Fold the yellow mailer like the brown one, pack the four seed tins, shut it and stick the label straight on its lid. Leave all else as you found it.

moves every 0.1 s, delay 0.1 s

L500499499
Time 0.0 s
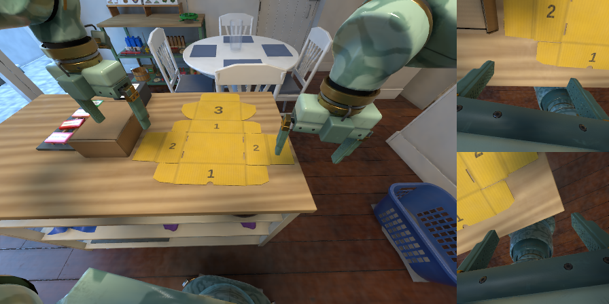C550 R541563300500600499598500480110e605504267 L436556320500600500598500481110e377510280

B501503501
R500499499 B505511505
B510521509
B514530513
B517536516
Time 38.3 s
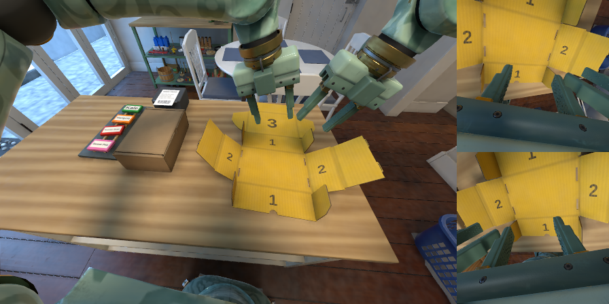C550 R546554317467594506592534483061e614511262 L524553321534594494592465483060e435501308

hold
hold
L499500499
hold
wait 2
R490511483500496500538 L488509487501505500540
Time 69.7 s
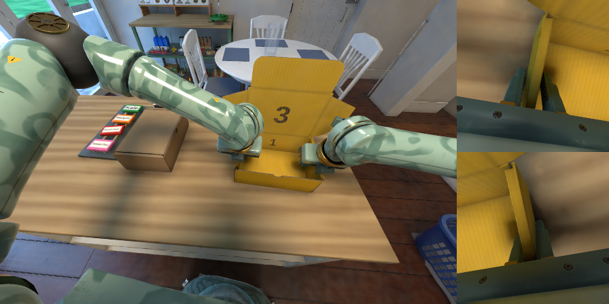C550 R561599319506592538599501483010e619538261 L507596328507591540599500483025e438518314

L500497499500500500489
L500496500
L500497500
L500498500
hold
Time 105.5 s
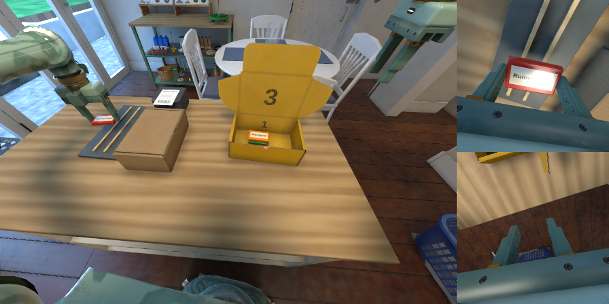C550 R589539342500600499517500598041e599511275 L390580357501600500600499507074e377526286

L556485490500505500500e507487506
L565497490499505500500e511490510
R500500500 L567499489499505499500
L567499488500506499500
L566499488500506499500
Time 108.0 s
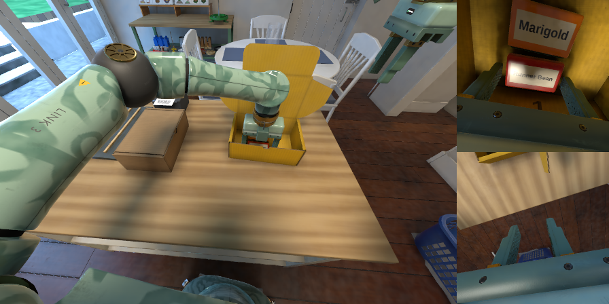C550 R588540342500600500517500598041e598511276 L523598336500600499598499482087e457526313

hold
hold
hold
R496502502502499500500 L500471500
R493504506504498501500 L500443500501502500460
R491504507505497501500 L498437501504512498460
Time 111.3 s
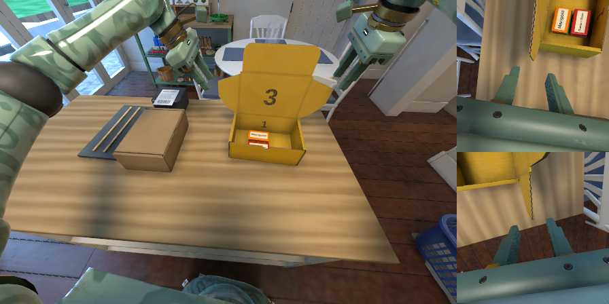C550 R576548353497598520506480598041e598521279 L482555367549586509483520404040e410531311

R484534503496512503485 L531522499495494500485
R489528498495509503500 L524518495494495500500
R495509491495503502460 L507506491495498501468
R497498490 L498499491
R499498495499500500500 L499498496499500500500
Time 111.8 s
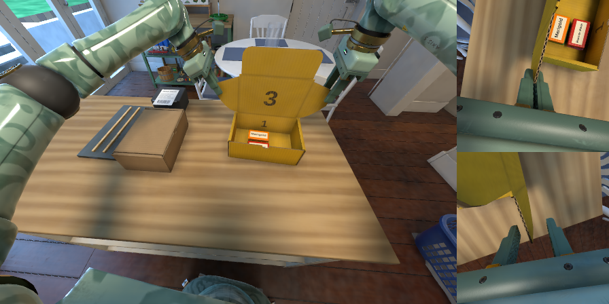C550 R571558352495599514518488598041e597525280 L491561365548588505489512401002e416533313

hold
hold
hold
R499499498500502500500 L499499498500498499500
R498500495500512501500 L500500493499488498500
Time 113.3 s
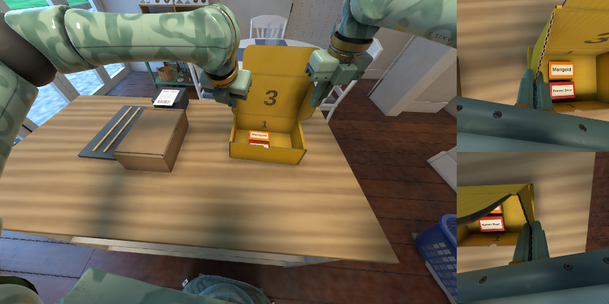C550 R558558342501599511600500496002e598513277 L502562350515586549595501470002e420516312

R491501498505516500500 L508501495503484498500
R495504493510508499500 L504505492509493498500
R497508489515502498500 L500509490514498498500
R498511486519500497500 L498512488518500497500
R498514485521499496500 L497515488521500497500
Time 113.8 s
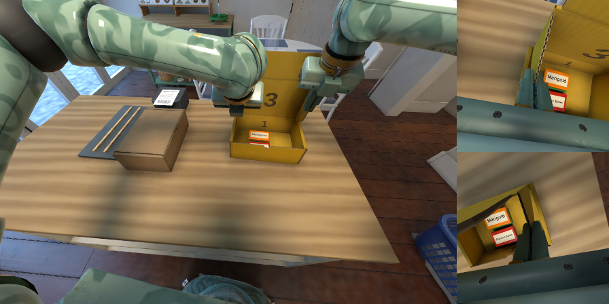C550 R554561339505596528597502475002e601511274 L504565347507576565600498491002e430510312

R499516486522498495500 L497518489523502497500
R500517487522497495500 L497518491522503498500
R500515490517496495500 L497515493518504499500
R500511493512496495500 L497511495513504500500e502521505
R500505496506497497500 L498506497507502500500e500516503
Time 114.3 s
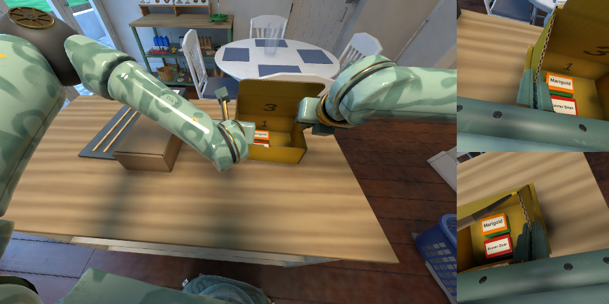C550 R554570333510578562598502481002e611517267 L503573342514546588599499485002e433516314

Le499507501
R500500500
hold
R499500500500500500518
hold
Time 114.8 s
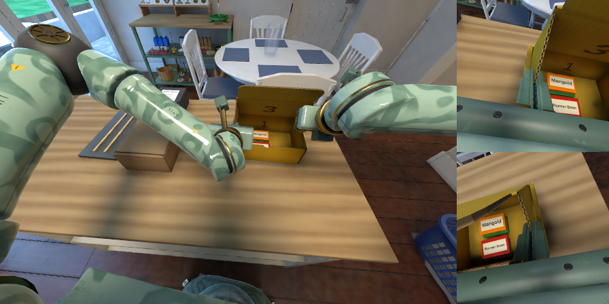C550 R554571332510575565599501483002e613519266 L503575342514542590599500484002e434521315

hold
hold
hold
R500496496
R499493492
R498486486
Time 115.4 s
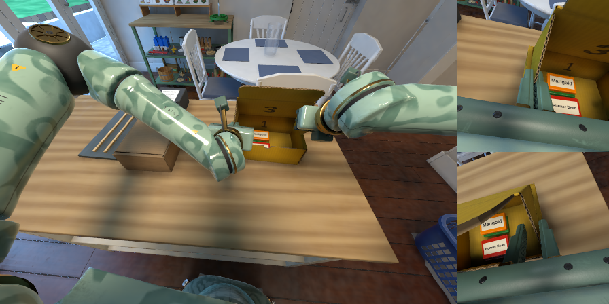C550 R554571332510575565599501483020e613519266 L503575342515542590599500484002e434521315

R501482481499500499540
R524484484498496498540
R549490490496490496540
R553491497492479492512
R542486504488470487500
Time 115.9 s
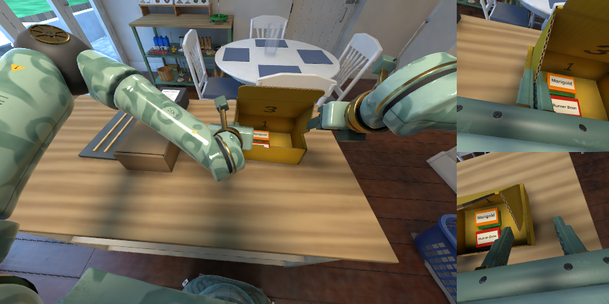C550 R564563325508577563599498490061e622518254 L503575342515542590599500484002e434521315

R527478514487465485500
R517473521487464485500
R510471526487464485500
R504469528487463485500
R499469528487463485500
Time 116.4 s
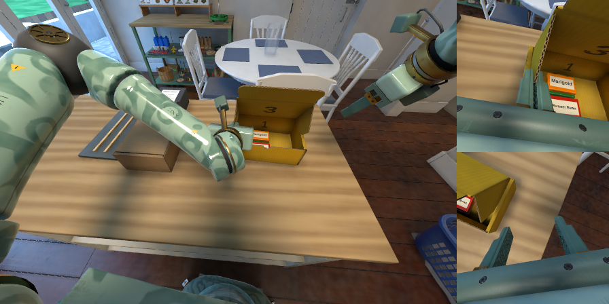C550 R578552333494590544582479553064e622516251 L503575342515542590599500484002e434521315

R494470526487464485500
R482475521487464485500
R468481516489466485500
R452488511493477489500
R439494506496489494500
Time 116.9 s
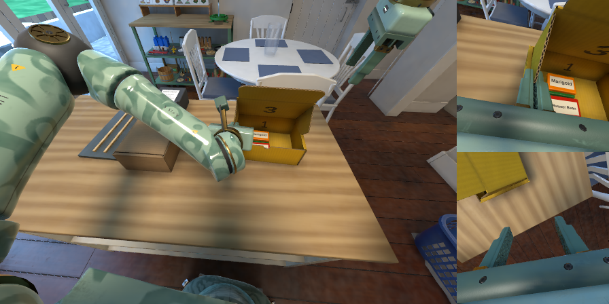C550 R571538346498599517524484596064e599506273 L503575342515542590599500484002e434521315

R433502500499496498500
R436509495
R459515487
R485518482
R499519482498501501500
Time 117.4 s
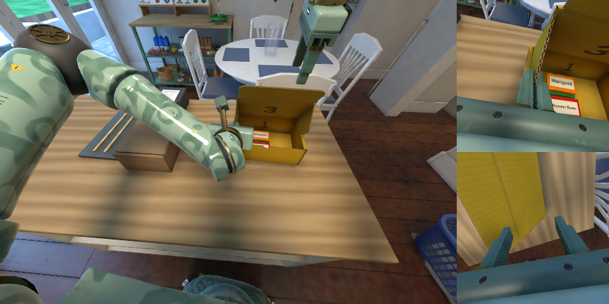C550 R541540345502599514512486598064e582503281 L503575342515542589599500484002e434521315

R500521485496500501500
R498524487494500500500
R499528489493500501500
R500527495493500501500
R501524500494500500487
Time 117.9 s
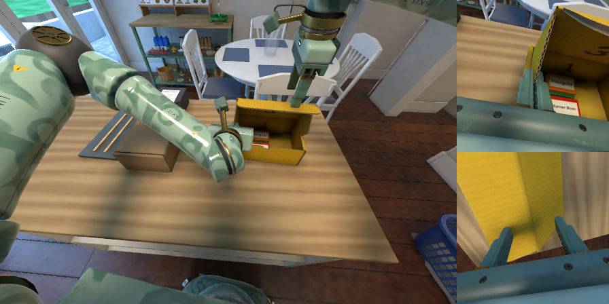C550 R539551337501600506513494599064e587508281 L503575342515541590599500484002e434521315

R501520505
R502517508502500500500
R502515509508500499503
R502512508512500498500e512505496
R502507508514500499494
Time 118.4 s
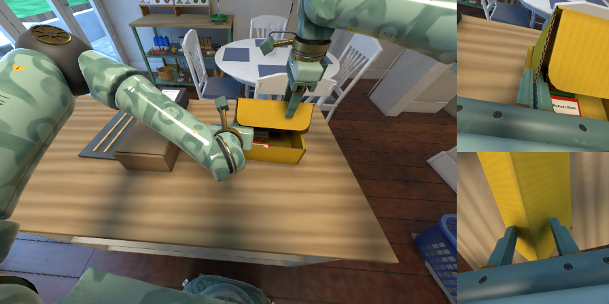C550 R540561339501600504513496599055e587513283 L502575342514542590599500484002e434521315

R502504508515500499483
R502503507513500498500 L501499499500501499500
R502501505510500499493
R501501503506500499494
hold
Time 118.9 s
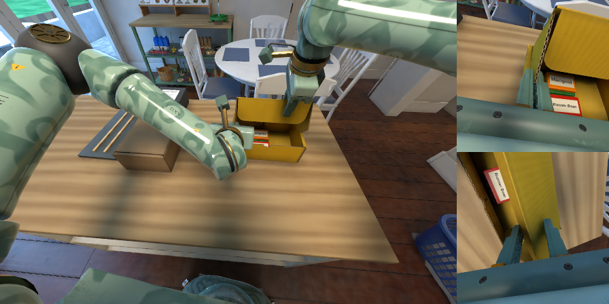C550 R540563342503596526512473596032e592515281 L503575342513543589599501485002e434521315

hold
hold
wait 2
L500499498500502498517
hold
hold
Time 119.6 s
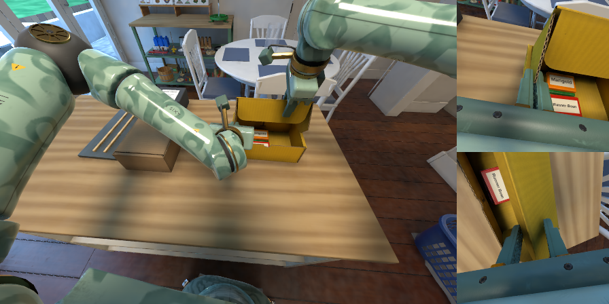C550 R540563342504596528512472595033e593515281 L503575342513543589599501485002e434521315

hold
L500500497
L499499493e498505501
L498497486e499510501
L496497479e501510501
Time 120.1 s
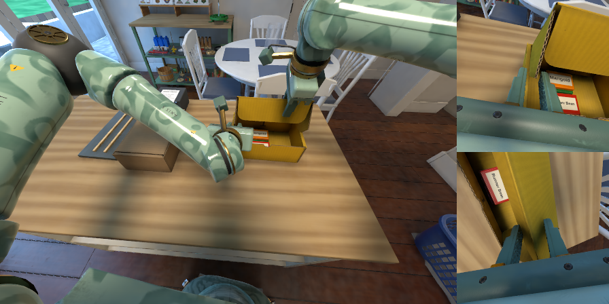C550 R540563343504596528512472595033e593515281 L502574340516542589599499483019e433521315

R500503499504500500500 L489497481500498503500
R499508497511500499500 L477497492499494508500
R499513494515499498500 L470491504497498513528
R499516492516499498500 L469483513493510517500
R498518491515500498500 L470479518490519519500
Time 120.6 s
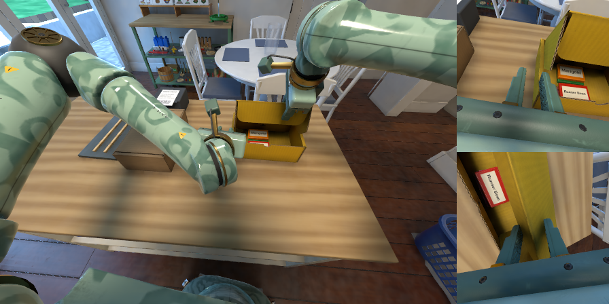C550 R540565341505591541511459590034e596517279 L494572335508546589599510486036e429521314

R498518491513500498500 L470480521489522519500
R498517491509500499500 L469484523489523519500
R499517492 L468488524490523519500
R499514493495500501500 L467492524490523519500
R499509493485500502500 L467497525490523519500
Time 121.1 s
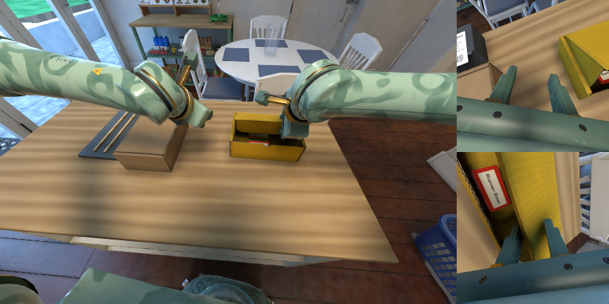C550 R539573337508580559510441580034e601522277 L477563346519567572577535447047e395517302

R499506492477500502506 L466501526489522520500
R499505490474500503500 L465503526489522520500
R499505489475500503514 L465503526490522520500
R498507489477500503500 L465504526490522520500
R498508491480500503510 L465504526490522520500
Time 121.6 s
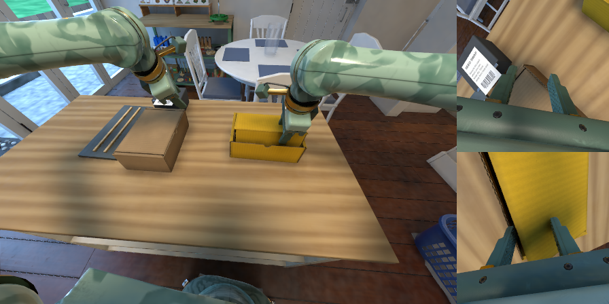C550 R539577332504597526512474596053e597520279 L458563360516586548534541415047e388518296

R499510493482499502500 L464503526490523520500
R500510496487499501500 L462503528492518515500
R500509498492500501500 L460505533496508508500e510504508
R500507498495500500503 L466514532e507509507
R500505499 L480530524501500501500e506514507
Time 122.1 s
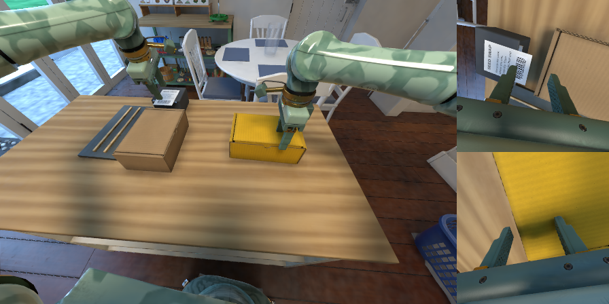C550 R538581330500600500512500599064e592522282 L440566374504595530494530405047e394519301

R500504500 L493531514e505515507
L498516506
hold
hold
hold
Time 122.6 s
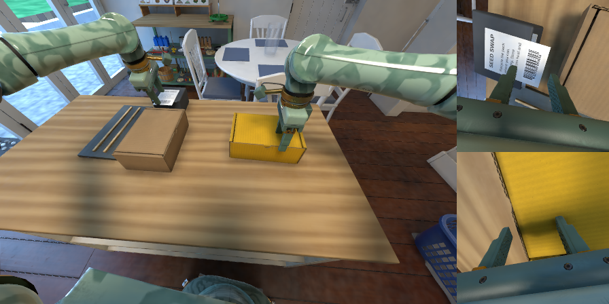C550 R538582329500600497512503599066e592523283 L432576383503595530493530405047e396524303

L502506501502500500500
L504513504504501500500
L503514505504501500500
L501512505503500500500
L500509504503500500500
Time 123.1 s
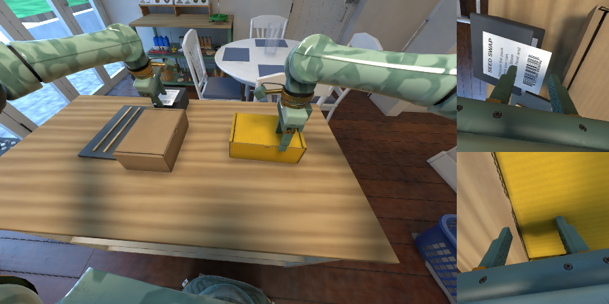C550 R538582329500600497512503599066e592523283 L433580384503594534492534406047e396526303

L500506503503500500500
L500500503508500499500
L500495504514500499500
L500491504517500499500
L501490504518500499500
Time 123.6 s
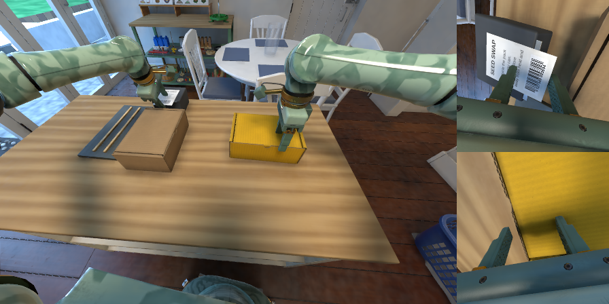C550 R538582329500600497512503599066e592523283 L433582387503589546493546412047e392528301

L501490503517500498500
L500491501515500498500
L500494500509500499500
L500498500503500500500
hold
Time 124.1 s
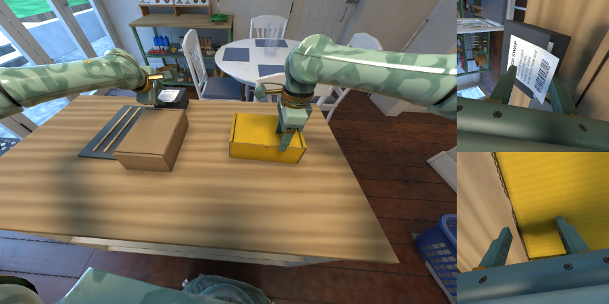C550 R538582330500600497512503599066e592523283 L433578388505573569495569428047e385531296

hold
R502477500500500500464 L500500498502500500493
R508456501500501501500 L500500496503500500477
R523458504501501504500 L500499496504500500500
R539475510501501508500 L500502498503500500488
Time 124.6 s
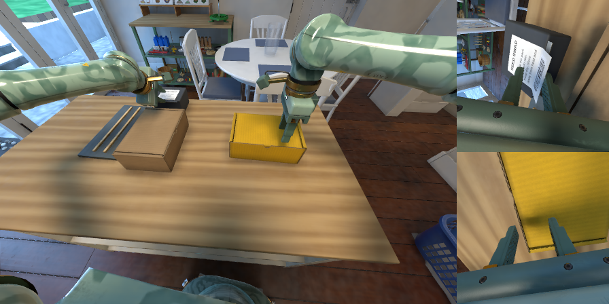C550 R540573330499600497512503599032e592517282 L433578387505571570495571429024e384531295

R550486513502501511500 L500502497503500500500
R552492512503501511500 L500502495502500500487
R552494512503501511500 Le498498498
R548494512503502511500 L500499497501500500500
R530496507502501507500 L500494500502500500500
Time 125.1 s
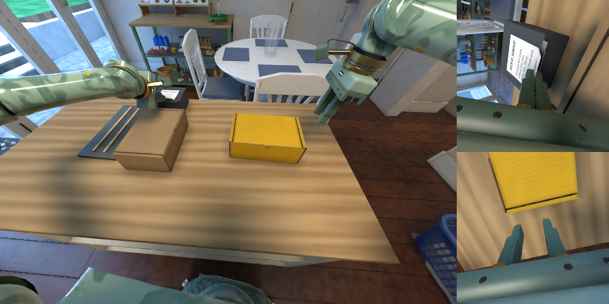C550 R565564336481598502514501599030e608521271 L433579386505568573495574433000e382532293

R510499502 L500489501504500500500
L499482499509500499500
R499499499 L499477496512500499500
L499472491513500499500
L499471488513500499500
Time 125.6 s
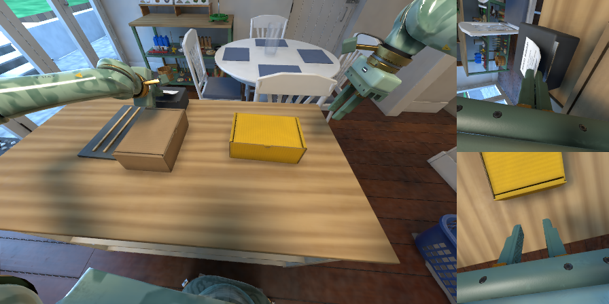C550 R573563338474597503514500599030e611523269 L433572385506558581495581442000e380532290

L499481492509500499500
L500494497
hold
hold
hold
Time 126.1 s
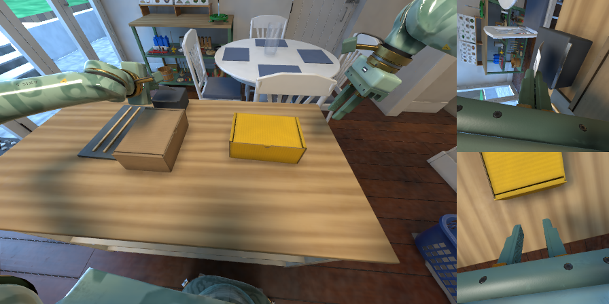C550 R572563338475597503514500599030e611523269 L433564382506547588496588453000e376532286

hold
L511489488500507499500
L523479477501515498500
L536483476502521498500
L546493481503525497500e499497498
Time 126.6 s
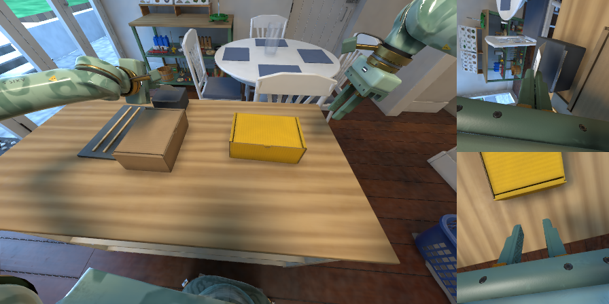C550 R572563338475597503514500599030e611523269 L438560377516547587493588454000e374531283

L551499484503526497500e502497503
L552498483503527497500
L551498481503527496500
L549498482502526496500
L543499484502523497500
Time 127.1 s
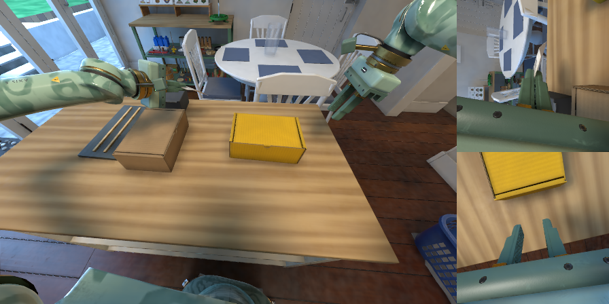C550 R572563338475597503514500599030e611523269 L462558369553541574479591464000e376531286

L536499486502519497500
L531499488502517498500
L529498489502516498500e514496514
L529498489502516498500e511517513
L529500487502516498500
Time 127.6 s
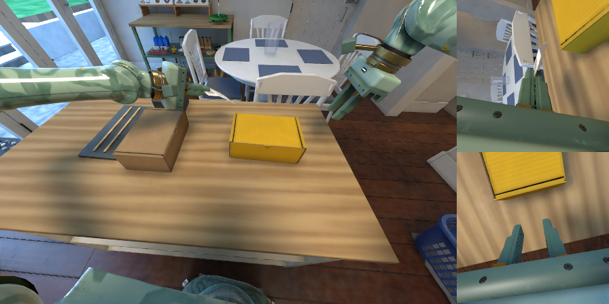C550 R572563338475597504514500599030e610523269 L484558361581536547472593478000e383526293

L533499485502518497500
L540498482502522497500
L545498479503526496500
L547498479503527496500
L547501481502524496500e548533520
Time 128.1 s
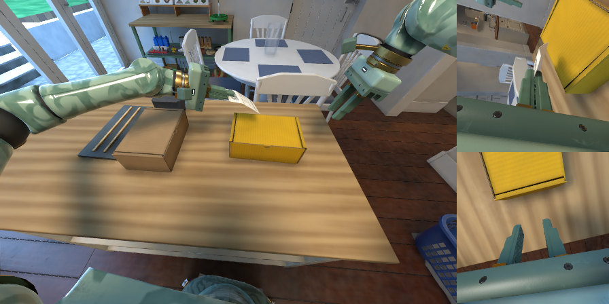C550 R572563338475597504514500599030e611523269 L504557352594531514470595493000e394543302

L548505483502520497500e553535516
R490500501500501499504 L535513488502513498500e542530508
R473501503500501497500 L511521495501506499500
R459501505500500495500 L493524500
R455502505500500494500 L489523501e497518492
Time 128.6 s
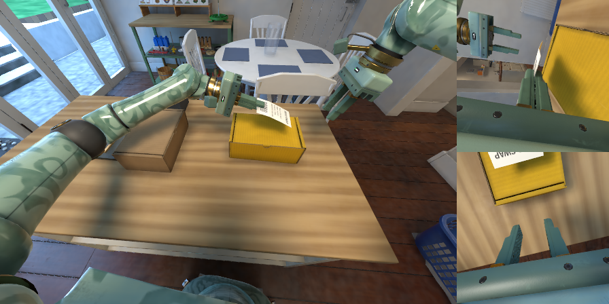C550 R567564339477597504515500599034e607522271 L523563345595526484474596505000e415559308

R456502505501500495500 L492521501e498518492
R457501505501501495500 L493520501
R463509504500501495500 L494516501
R474522503500500495500 L495512500
R486524501500500496500 L497508499
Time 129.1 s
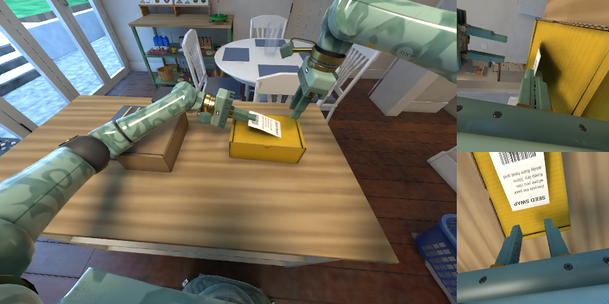C550 R544566342487599504516498599034e593520281 L519574346595526485474597505000e415567305

R495512500 L499503500
R499502499
hold
hold
hold
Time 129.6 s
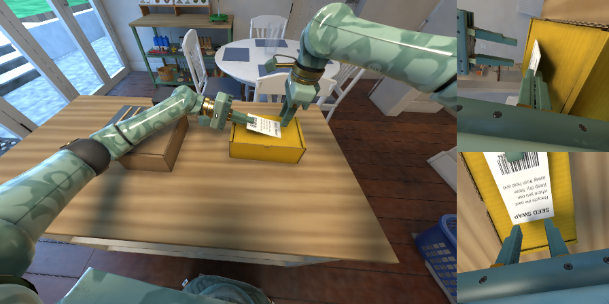C550 R541573342491599503516498599034e590522284 L518577346595526485474596505000e414568304

L500499499e496490503
Le493481506
Le493479507
Le494480506
Le496480506
